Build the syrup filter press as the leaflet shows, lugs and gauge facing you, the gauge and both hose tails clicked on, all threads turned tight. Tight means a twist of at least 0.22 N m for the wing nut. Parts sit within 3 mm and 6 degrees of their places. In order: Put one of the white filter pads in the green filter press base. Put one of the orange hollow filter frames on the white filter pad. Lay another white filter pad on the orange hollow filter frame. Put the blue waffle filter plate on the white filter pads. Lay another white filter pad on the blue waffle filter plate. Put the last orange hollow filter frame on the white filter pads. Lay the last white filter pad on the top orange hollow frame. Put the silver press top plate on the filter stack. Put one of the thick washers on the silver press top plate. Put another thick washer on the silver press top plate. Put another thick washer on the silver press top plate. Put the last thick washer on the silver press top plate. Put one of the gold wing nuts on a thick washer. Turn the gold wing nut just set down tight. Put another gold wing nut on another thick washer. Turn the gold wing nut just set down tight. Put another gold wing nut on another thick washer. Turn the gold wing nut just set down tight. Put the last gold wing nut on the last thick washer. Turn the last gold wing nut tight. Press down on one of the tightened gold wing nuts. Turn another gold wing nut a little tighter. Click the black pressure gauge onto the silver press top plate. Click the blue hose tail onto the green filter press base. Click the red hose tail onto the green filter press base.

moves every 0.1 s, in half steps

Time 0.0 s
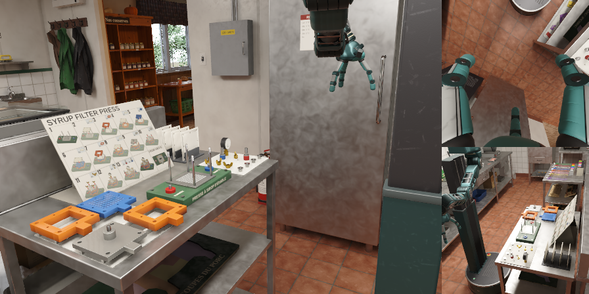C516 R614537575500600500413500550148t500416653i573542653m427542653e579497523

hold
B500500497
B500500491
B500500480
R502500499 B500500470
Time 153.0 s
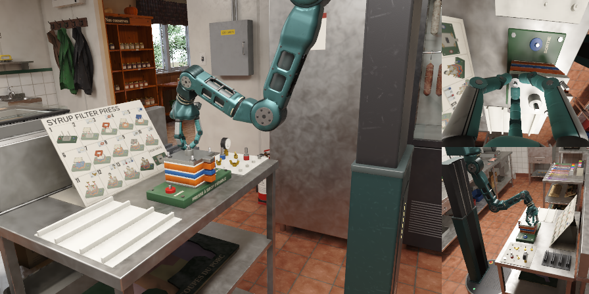C516 R463577534499600500556501417017t500484652i514508652m485508652e529545494

R500502500t500502499i497498499m503498499
Rt500499500i500500499m499500500
Rt500499500i501500500m499501500
Rt500498500i501501500m498501500
Rt500498500i502501500
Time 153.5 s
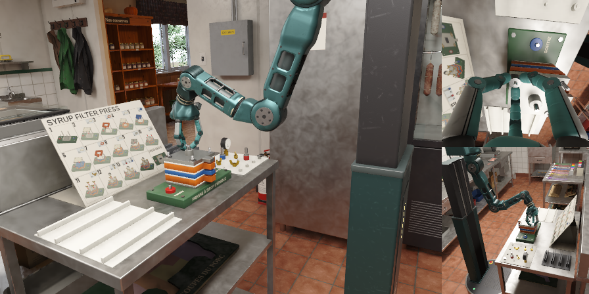C516 R463577534499600500556501417021t500481652i516509652m483510652e529545494

Rt500495500i505503500m496502500
Rt500495500i505503500m496502500
Rt500496500
Rm498501500
R503490501t500499500i501501500
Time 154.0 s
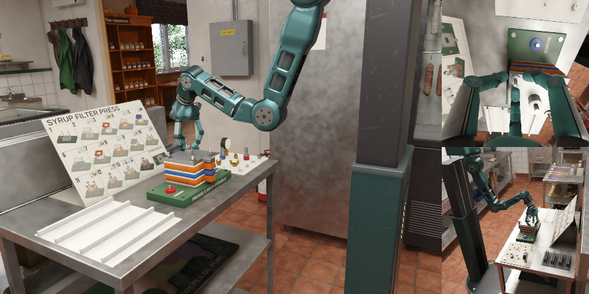C516 R463577534499600500556501417031t500476652i521512652m479512652e529545494

R508478502
R528464505498504501500
R552458512496510501500
R581470526496516501500
R602490541496518501500
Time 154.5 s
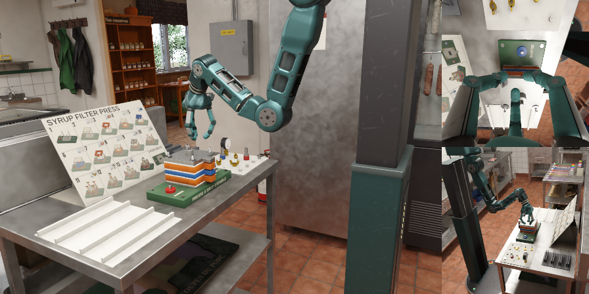C516 R476569538497600498549500413032t500476652i521512652m479512652e533546495

R610514553498520501500
R608532564500522500500
R604542569501524497500
R599548570501524497500
R598550571501524497500
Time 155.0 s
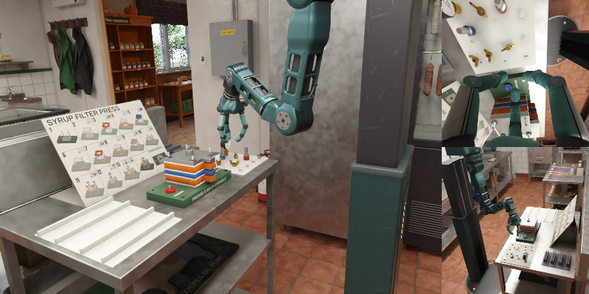C516 R504578555497600498530499405032t500476652i521512652m479512652e547549493

R597550574502524496500
R592552577503524498500
R587556581503524498500
R573556584502524496500
R555552583502524496500
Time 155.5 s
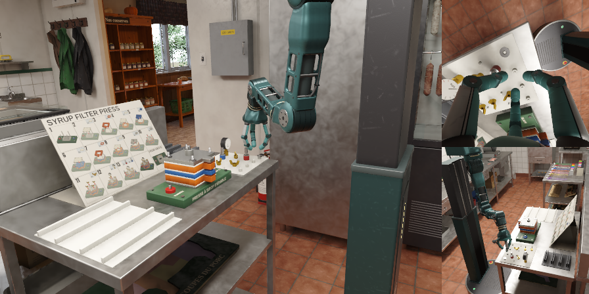C516 R527592576499600499508499400032t500476652i521512652m479512652e550549496

R533540569502520496500
R518528551503514498500
R507514527503508498500
R501504509
hold
